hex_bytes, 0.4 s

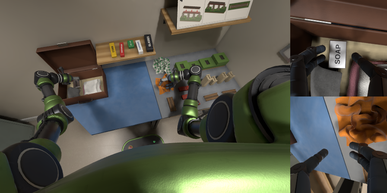R 142 777 443, -50 87 1, 87 50 -2, 46, tips 0 -32 145, 12 31 147, -12 31 147. L -559 801 495, -10 91 41, 96 -2 26, 57, tips 0 38 145, 12 -36 147, -12 -37 146. Base. Camera 879, 0 91 41, 100 0 0

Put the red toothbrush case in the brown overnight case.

800800800800800800A0A80080080080080080080080080083A89B65D8057DE8008FE80080080080080E7FE800819800800800800
